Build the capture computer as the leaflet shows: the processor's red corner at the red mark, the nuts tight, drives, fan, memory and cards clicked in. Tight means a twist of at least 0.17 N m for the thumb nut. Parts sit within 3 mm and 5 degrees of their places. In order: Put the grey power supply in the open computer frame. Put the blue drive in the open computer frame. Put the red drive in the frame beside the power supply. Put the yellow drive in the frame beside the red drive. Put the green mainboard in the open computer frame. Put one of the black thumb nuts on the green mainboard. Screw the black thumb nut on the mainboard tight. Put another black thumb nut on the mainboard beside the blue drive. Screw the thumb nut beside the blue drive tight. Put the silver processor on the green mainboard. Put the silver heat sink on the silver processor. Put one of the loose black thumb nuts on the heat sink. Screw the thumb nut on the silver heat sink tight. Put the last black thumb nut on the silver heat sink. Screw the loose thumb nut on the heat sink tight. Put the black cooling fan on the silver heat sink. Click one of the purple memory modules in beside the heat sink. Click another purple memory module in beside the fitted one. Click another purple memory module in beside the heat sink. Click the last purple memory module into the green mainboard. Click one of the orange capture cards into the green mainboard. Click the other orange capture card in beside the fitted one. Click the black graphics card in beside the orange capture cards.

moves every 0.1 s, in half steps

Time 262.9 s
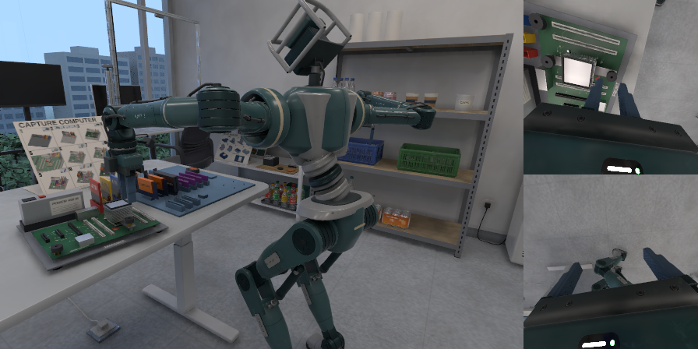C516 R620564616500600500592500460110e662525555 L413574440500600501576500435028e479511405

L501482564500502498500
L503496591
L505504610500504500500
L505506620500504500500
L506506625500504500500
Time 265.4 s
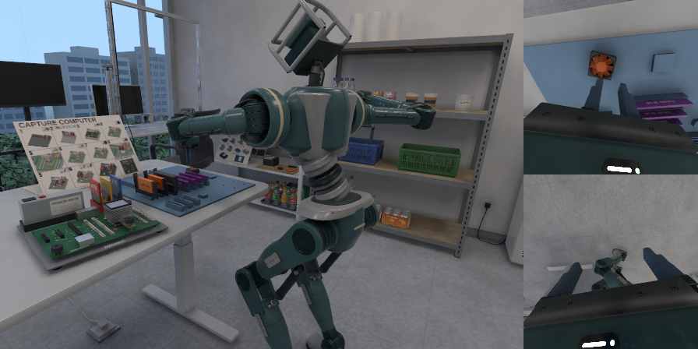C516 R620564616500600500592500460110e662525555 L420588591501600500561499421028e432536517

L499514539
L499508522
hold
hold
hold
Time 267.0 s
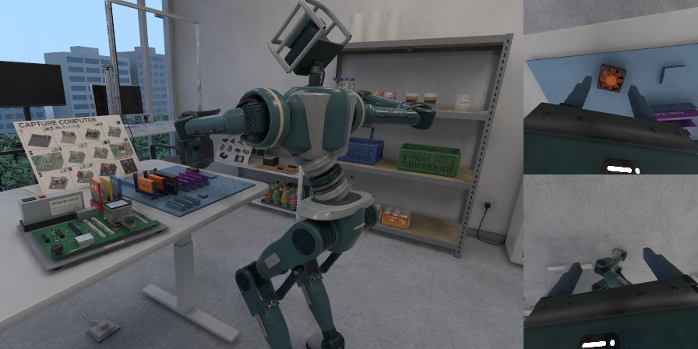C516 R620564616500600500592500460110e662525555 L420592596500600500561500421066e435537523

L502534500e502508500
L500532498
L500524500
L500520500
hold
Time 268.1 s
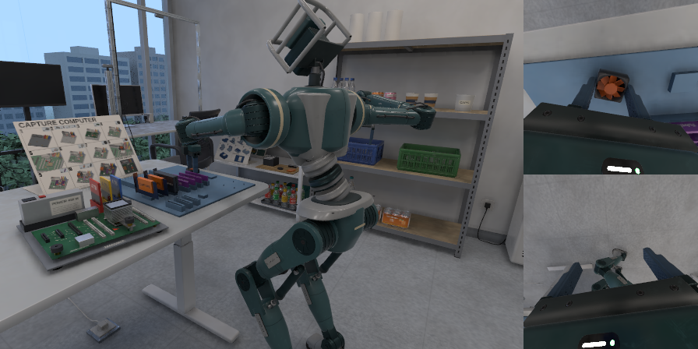C516 R620564616500600500592500460110e662525555 L420599596500600500561500420049e436540523

L500500500500500500460
L500500500498500500490
L500500500498500500490
L500500500500500500490
hold
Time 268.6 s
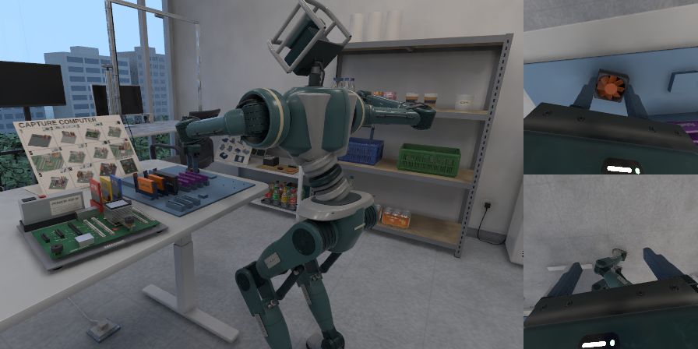C516 R620564616500600500592500460110e662525555 L420599596501600500561500420049e436539523

hold
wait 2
L500478498
L501456496
L498444489
L495444476
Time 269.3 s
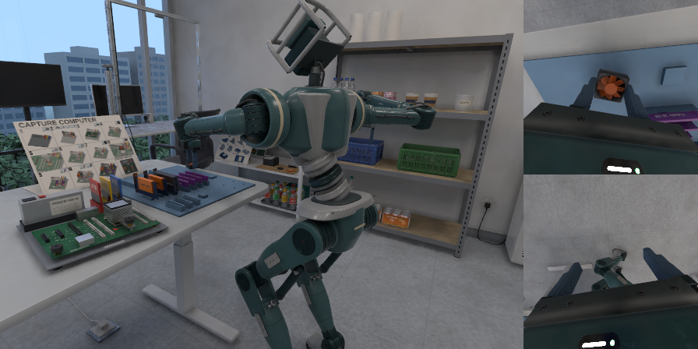C516 R620564616500600500592500460110e662525555 L420591595500600500561500421049e434536521

L493450451500498500500
L491460426
L487466400500498500500
L485468381498496500500e459490386
L482470375498496500500e469488380
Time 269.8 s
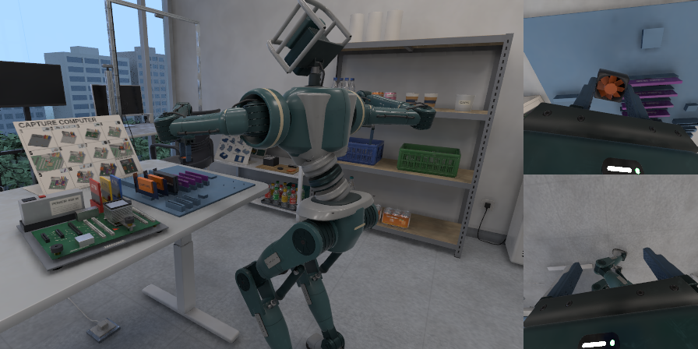C516 R620564616500600500592500460110e662525555 L417580573499600500562501422049e424534499

L483470373498496500500e479486378
L485470373499496498500e491486383
L483470373499494498500e501486381
L483480371498494500500e512484380
L484490369498494500500e523482376
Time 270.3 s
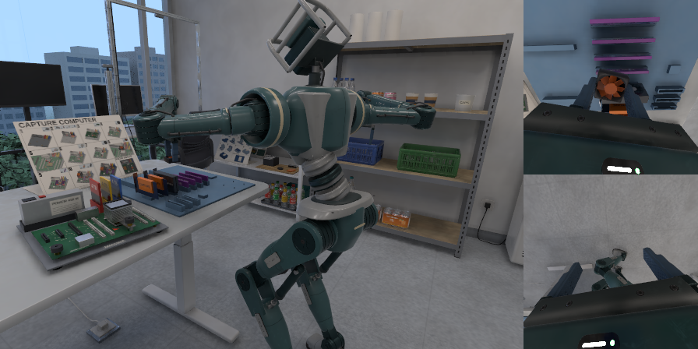C516 R620564616500600500592500460110e662525555 L412572538499600500566500425049e422530465

L483498371500494500500
L481502370500494500500
L481504370498494500500
L483504373498494500500
L483504371
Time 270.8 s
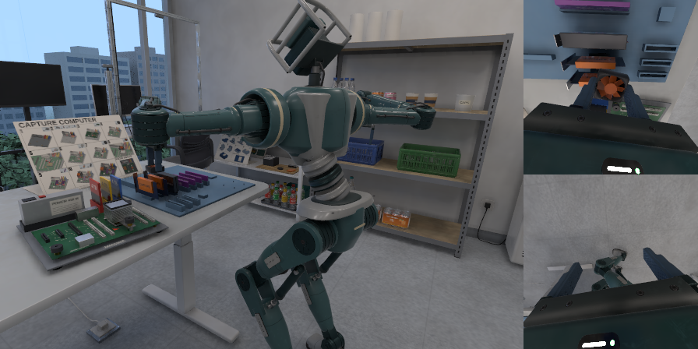C516 R620564616500600500592500460110e662525555 L407572503499600500570500429049e435523433

L483504371500496500500
L482504375500494500500e574474429
L482504377498494500500
L484502385
L487504396500496500500
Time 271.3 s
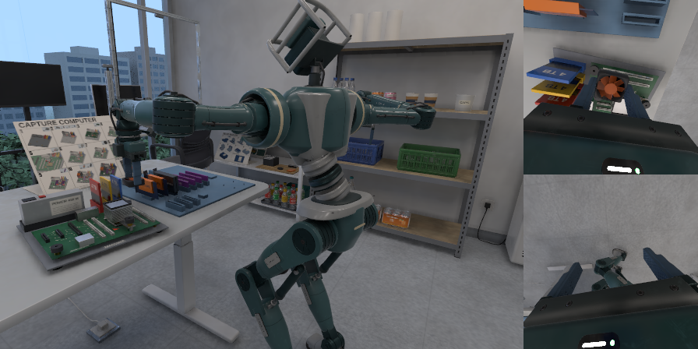C516 R620564616500600500592500460110e662525555 L403573469500600500573500432049e455516415

L488506413
L490508428
L491510442
L494512455498498500500
L498508475
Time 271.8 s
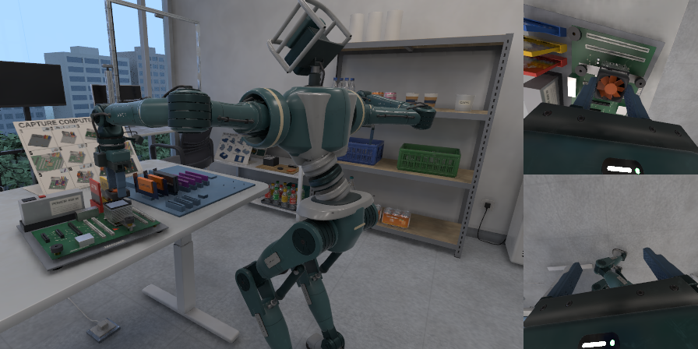C516 R620564616500600500592500460110e662525555 L400576450500600500574500433049e464513410

hold
hold
hold
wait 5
L500502500
L498506501501500502500
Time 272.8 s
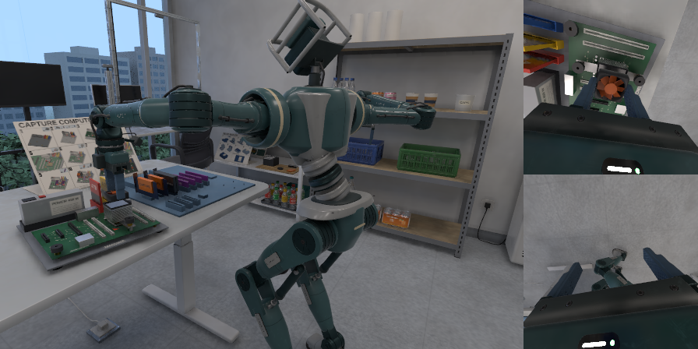C516 R620564616500600500592500460110e662525555 L400576449500600500575500433049e464513410

L498510501
L500510500
L500508500
L500508500
L500510500
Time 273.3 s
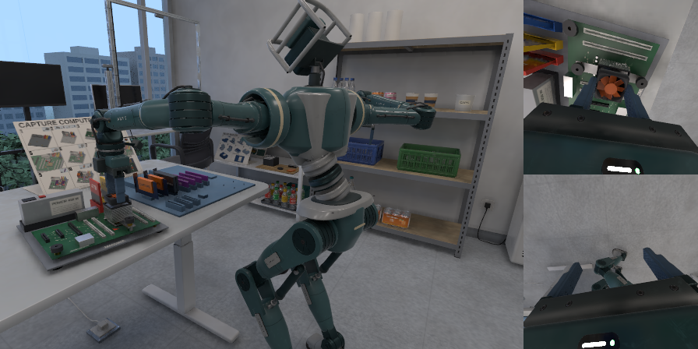C516 R620564616500600500592500460110e662525555 L400579449499600500575501433049e464513410

L500510500
L500510500
L500508500
L500508500
L500512500
L500514500
L500518500
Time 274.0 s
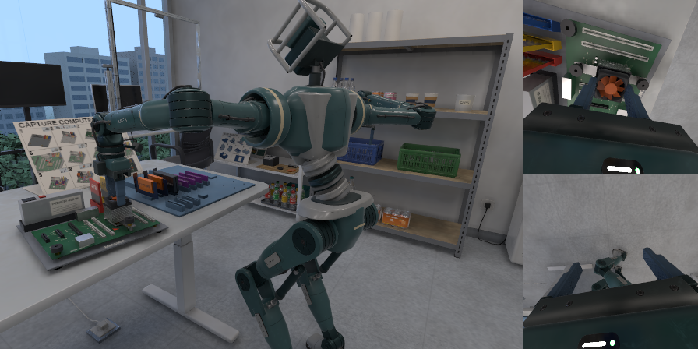C516 R620564616500600500592500460110e662525555 L400581449499600500575501434049e463513410

L500520500
L500524500
L500524500
hold
L500522500
L500518500
L500512500
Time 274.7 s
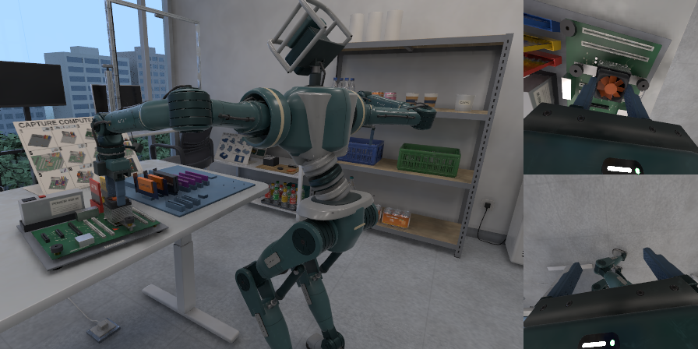C516 R620564616499600500592500460110e662525555 L400581449499600500575501434049e463513410

L500508500
L500502500502500500500
hold
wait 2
L500500500500500500510
L500500500500500500509
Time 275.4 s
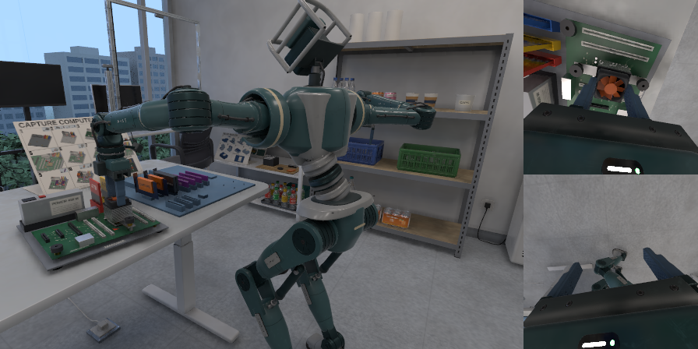C516 R620564616500600500592500460110e662525555 L400581449499600500575500433050e463513410

hold
L500496502
L499474506500498502500e505504497
L501452513500496502500e502504499
L506454526500492500500
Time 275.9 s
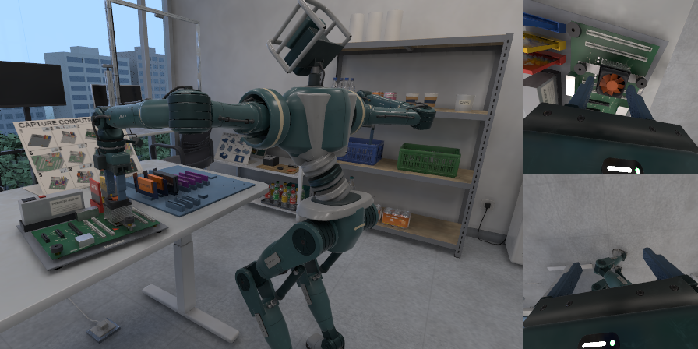C516 R620564616500600500592500460110e662525555 L400575450498600500576501435058e464513410

L510470545500484498500
L514488571500470498500
L520500591500456500500
L521504604502444500500
L522506606502438499500
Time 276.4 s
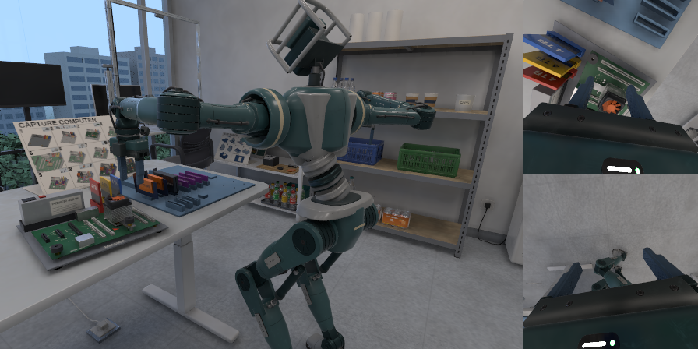C516 R620564616500600500592500460110e662525555 L404572471498600500593502463058e455515415

L522508606502432499500
L522508606500428498500
L522506608500426498500
L522506606502426499500
L522508606502426500500
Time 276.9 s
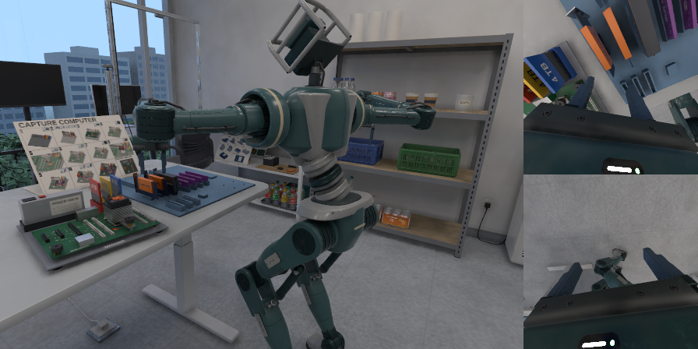C516 R620564616500600500592500460110e662525555 L410573497499600500598501522058e438522430

L521506604500430500500
L520506605500436498500e448530589
L519508601502442499500e459520587
L519510587502454500500
L516514572500466500500
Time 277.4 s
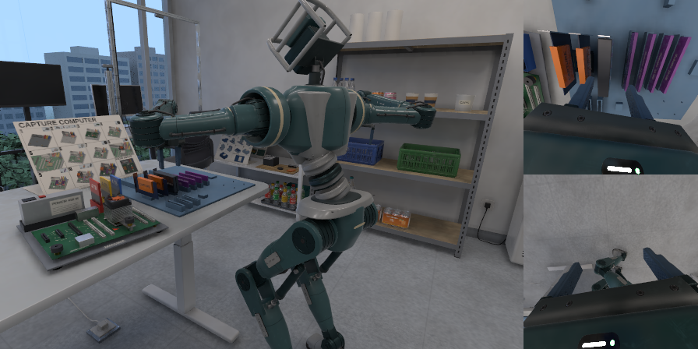C516 R620564616500600500592500460110e662524555 L416576528499600500566501575058e425530454

L511516556500478498500
L508516543502486499500
L505512524502492500500
L501504506
hold
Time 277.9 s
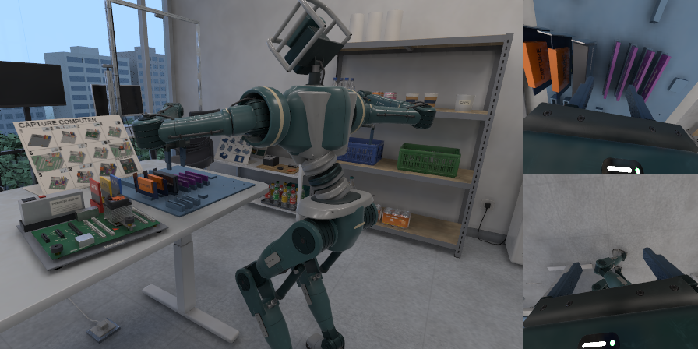C516 R620564616500600500592500460110e662524555 L418579537500600500556500583058e423533463

hold
L500500500500500500462
hold
hold
hold
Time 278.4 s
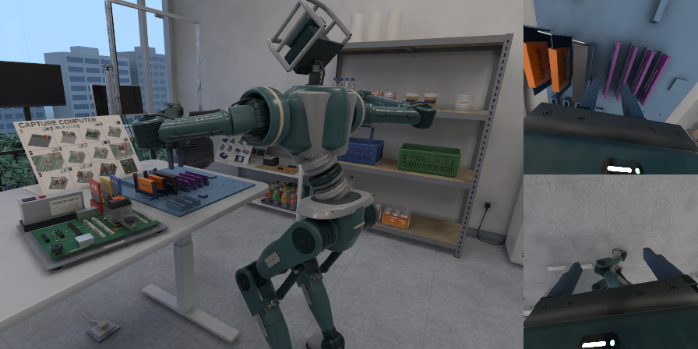C516 R620564616500600500592500460110e662524555 L418579537500600500556500583033e423533463

hold
hold
hold
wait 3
L498518500
L496538499501500502500
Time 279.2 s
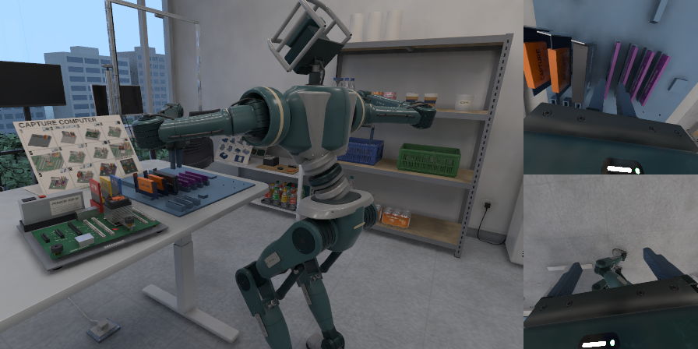C516 R620564616500600500592500460110e662524555 L418580537499600500556500583020e423533462

L496548499
L498548500
L500540500
L500528500
L500514500
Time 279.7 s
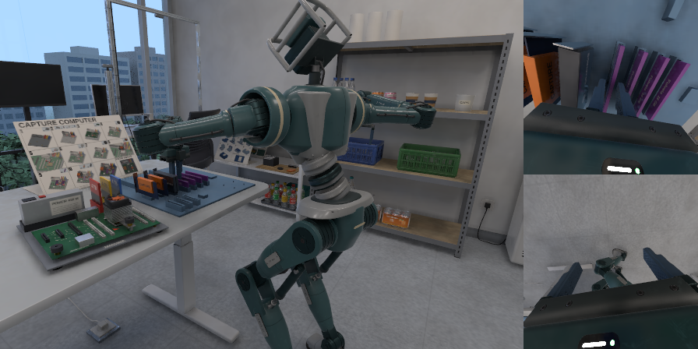C516 R620564616500600500592500460110e662524555 L417591537499600501556500583020e424537462

hold
hold
hold
L500500500500500500480
hold
hold
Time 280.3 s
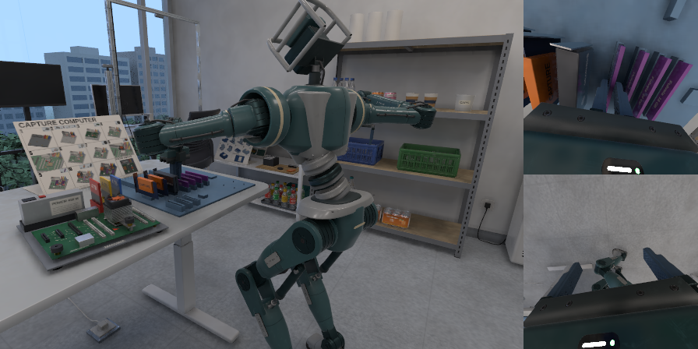C516 R620564616500600500592500460110e662524555 L417592537498600501556500583008e424537462

hold
hold
hold
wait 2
L500480500
L499456498
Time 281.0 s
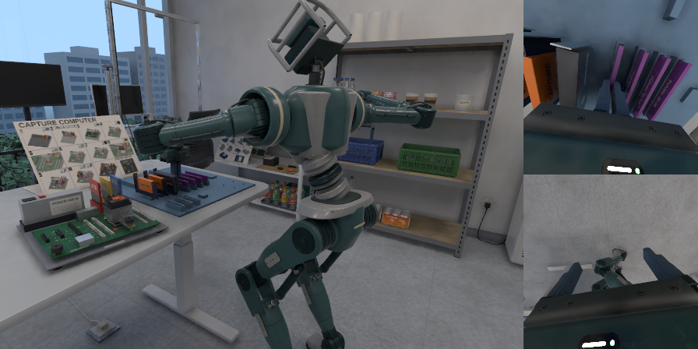C516 R620564616500600500592500460110e662524555 L417591537499600501556500583006e424536462

L499436496e495472495
L497424493
L495414485
L494414474
L490430463500502500500
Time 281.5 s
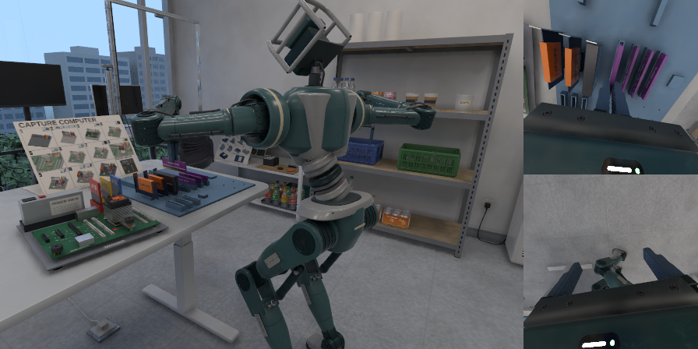C516 R620564616500600500592500460110e662525555 L416570533498600501556500583006e423529459

L487452452
L481474432499502498500
L475486414499504498500
L471494405
L472498401500504500500
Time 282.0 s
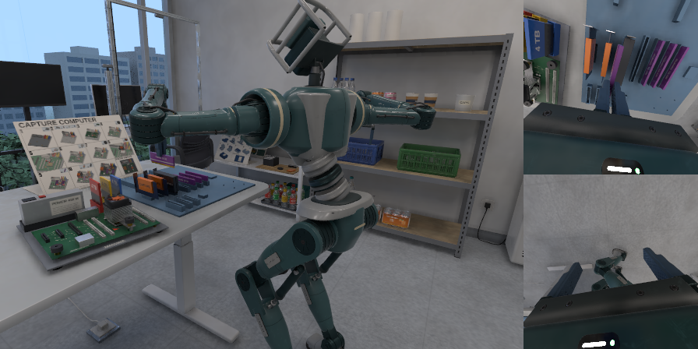C516 R620564616500600500592500460110e662525555 L410562513500600501558500582006e430525442

L472498401500504500500
L472498401498504500500
L470498400498504500500
L470498399498504500500
L471498397500504500500
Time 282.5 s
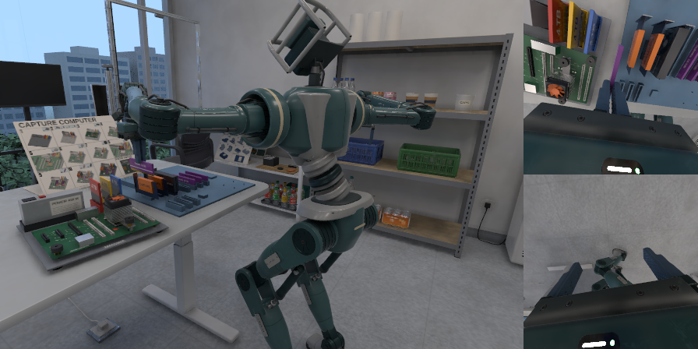C516 R620564616500600500592500460110e662525555 L403562485500600500561500579006e444519424

L472498401500504502500e549492456
L472496401498506501500e540494468
L470498400e537492474
L470500399500504500500
L472502401500504500500
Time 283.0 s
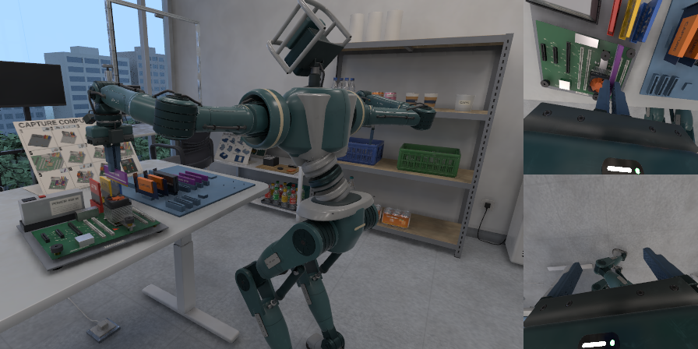C516 R620564616500600500592500460110e662525555 L395561460500600500564500577006e455516414

L477510414
L480522429498502500500
L484542447
L488560462
L494566474
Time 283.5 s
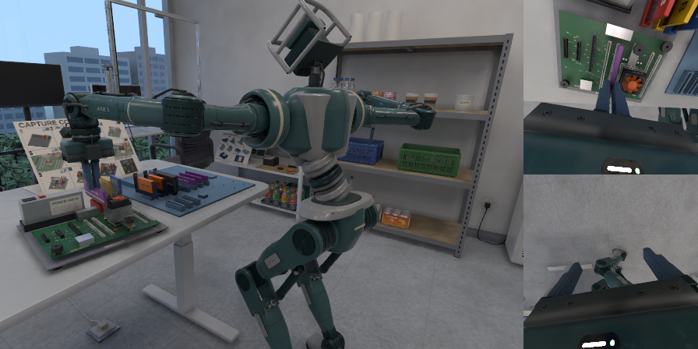C516 R620564616500600500592500460110e662525555 L390570440501600500566499575006e459515412

L496564483
L496556489
L497544493
L499522496
hold
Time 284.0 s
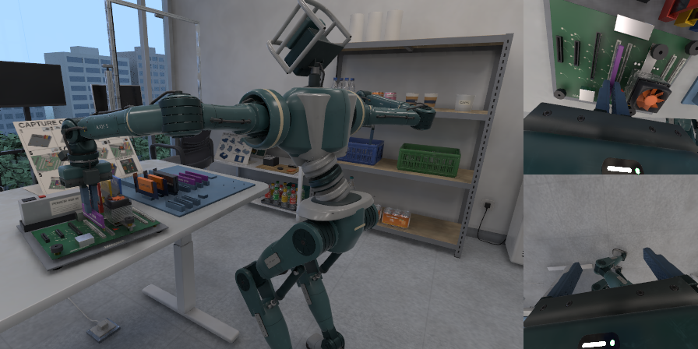C516 R620564616500600500592500460110e662525555 L389583437500600500566500575006e458516413

L500500500
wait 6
L500502500
L500506502500502500500
L500510502
L500510502e498510500
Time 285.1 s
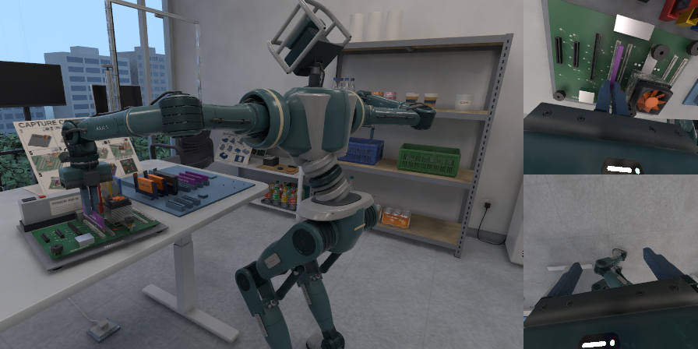C516 R620564616500600500592500460110e662525555 L389585437501600500567500575006e458516413

L500510500
L498510500498500501500
L500510500
L500508500500500500500
L502510500
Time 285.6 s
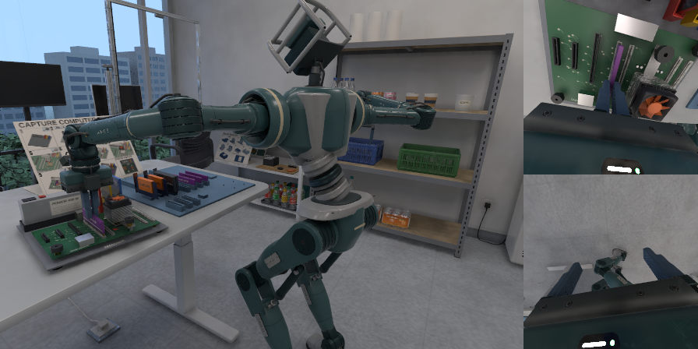C516 R620564616500600500592500460110e662525555 L389587437500600499566501575006e458517413

L500510500
L500510500
L500514500
L500518500
L500520500
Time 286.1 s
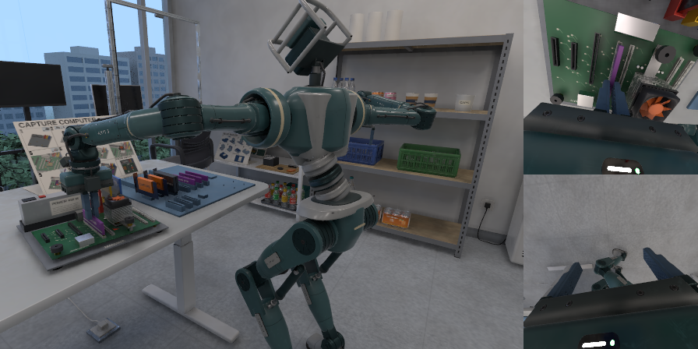C516 R620564616499600500592500460110e662525555 L389588437499600499566501575006e458517413

L500524500
L502526500
L502528500
hold
L502522500
L502516500
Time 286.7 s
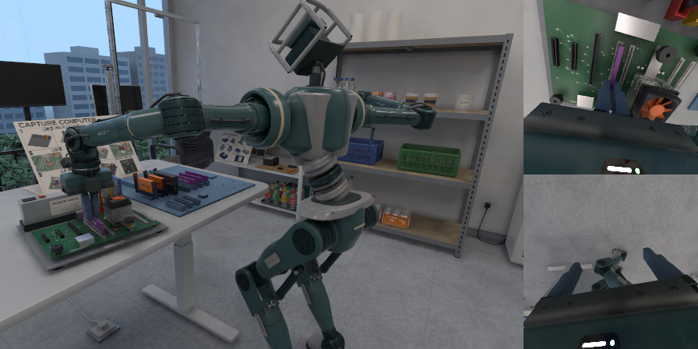C516 R620564616499600500592501460110e662525555 L389589437499600500566501575006e458517413

L502512500
L502506500
L502502500
hold
hold
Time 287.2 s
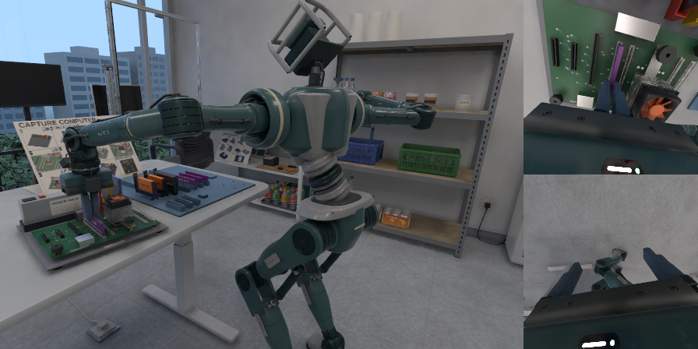C516 R620564616500600500592500460110e662525555 L389589437499600500567501575006e458517413

L500500500500500498514
L500500500500500500500
hold
L500494500
L501472504
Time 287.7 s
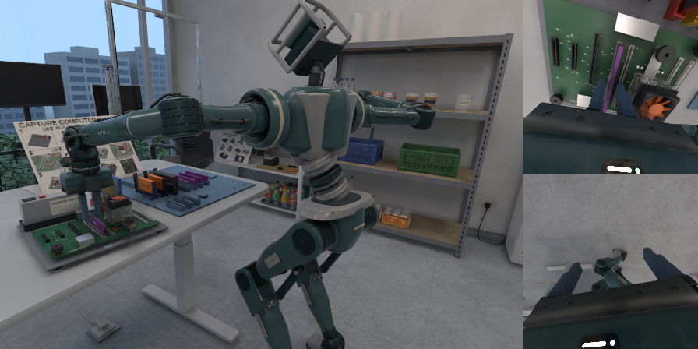C516 R620564616500600500592500460110e662525555 L389587437499600500567501575020e458517413

L504448511
L506438518
L509438525
L512454538
L518472556
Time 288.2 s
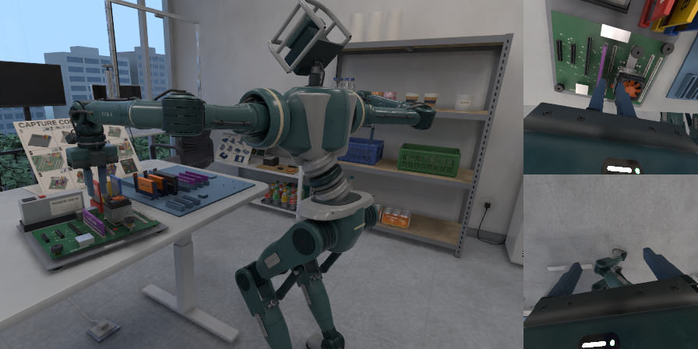C516 R620564616500600500592500460110e662525555 L391573445499600500566501575020e459515412

L525490584500498500500
L534500607500496500500
L538504620500496498500e464518520
L536506617500494498500
L538506620502494499500
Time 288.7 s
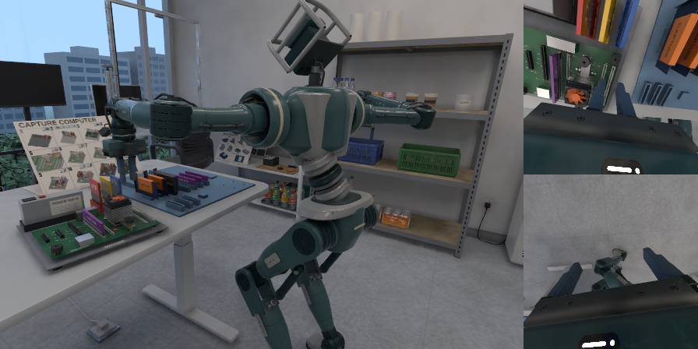C516 R620563616500600500592500460110e662525555 L399572471499600499564501577020e451518417

L538506620502494499500
L538504618500494500500
L538504620500496500500
L538504620502496499500
L538506620502494499500
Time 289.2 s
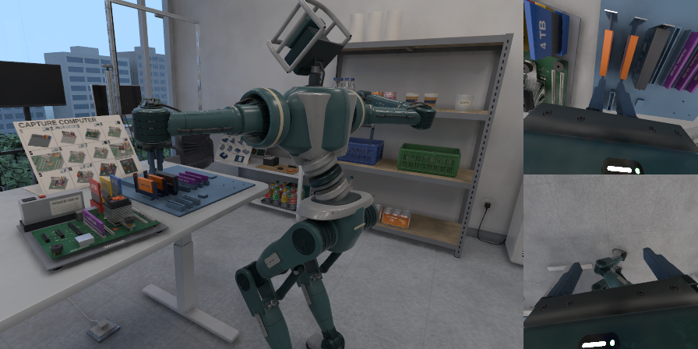C516 R620564616500600500592500460110e662525555 L411574508500600500559500580020e435523434

L538506618500494498500
L537506614500496500500
L531510604502496500500
L528518591e474516584
L522530573500498500500e482510566
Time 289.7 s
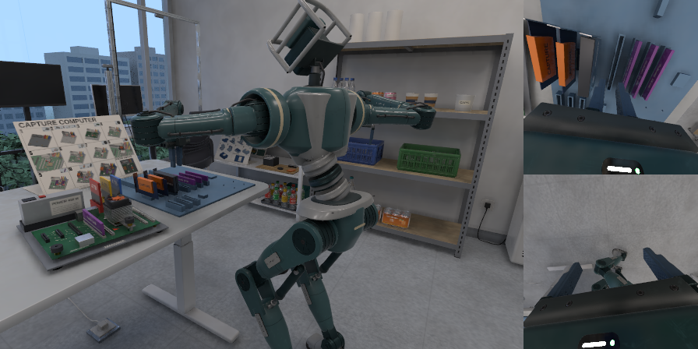C516 R620564616500600500592500460110e662525555 L420577536500600500557500583020e423530460

L518536556e490514551
L513536540
L510530529
L505518515
hold
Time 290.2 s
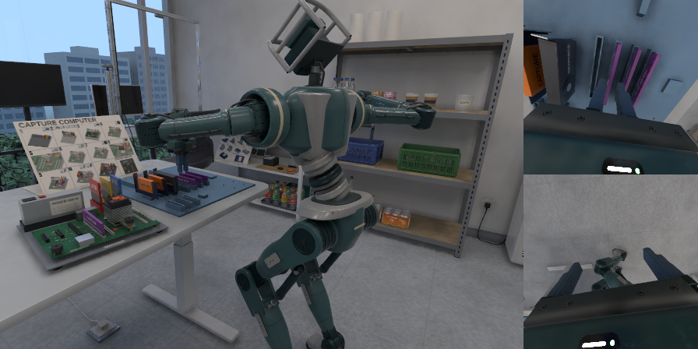C516 R620564616500600500592500460110e662525555 L422585544499600500556501583020e422533470

hold
hold
L500500500
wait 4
L500518500500498500500
L500536500501498502500
L500538500
L500528500
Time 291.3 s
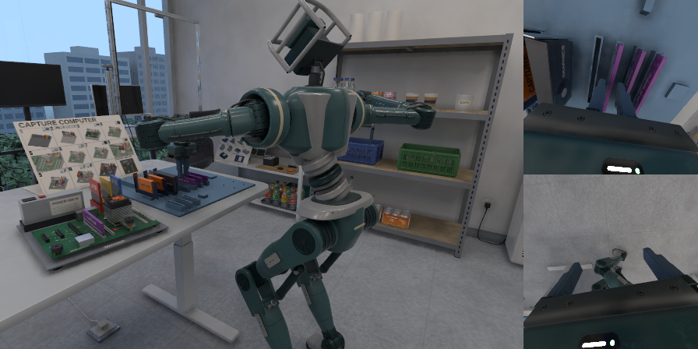C516 R620564616500600500592500460110e662525555 L422590544499600500556501583020e422535469

L500516500
hold
hold
hold
L500498500500500500480
hold
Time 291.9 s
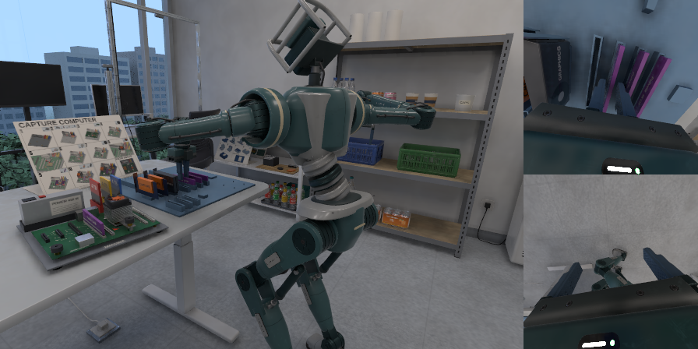C516 R620564616500600500592500460110e662525555 L422592544498600500556501583018e422536469

L500500500
hold
hold
hold
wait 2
L500480500
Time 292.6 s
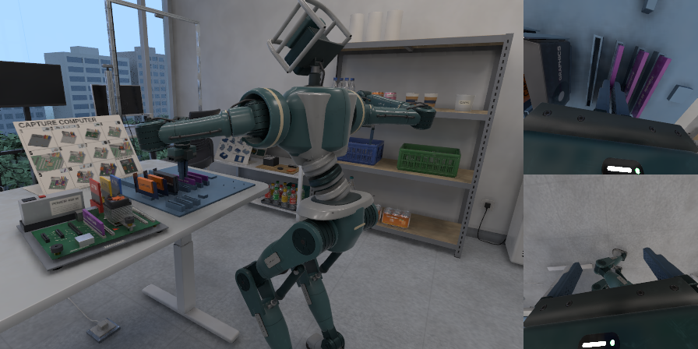C516 R620564616500600500592500460110e662525555 L422592544499600500556501583006e422536469

L499456498
L497436493
L495426485
L489420467
L484418447498502500500
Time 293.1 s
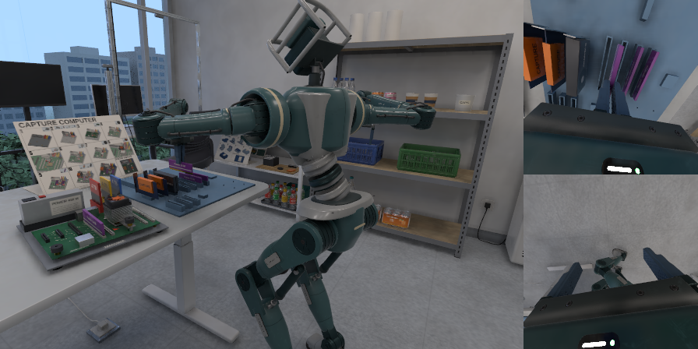C516 R620564616500600500592500460110e662525555 L421573539498600501556500583006e422530466

L481430432
L479448423500502500500
L473470407500504500500
L468486392498504500500
L466494383498504500500
